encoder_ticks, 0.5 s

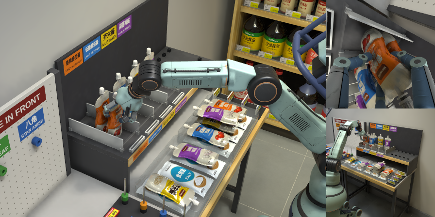R joints -26 31 53 -26 58 38, 677 229 277, 54 -7 -84, 83 -8 55, 44, tips 0 -28 146, 27 15 147, -27 15 147. Torso joints 118. Base. Camera 8 1260 1214, 34 -72 -60, -89 -46 4
1753,2397,2650,1756,2711,2484,44,0,-28,146,27,15,147,-27,15,147,118,0,0,2048

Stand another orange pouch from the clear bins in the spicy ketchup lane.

1753,2397,2650,1756,2711,2484,53,0,-34,146,30,18,147,-30,18,146,118,0,0,2048
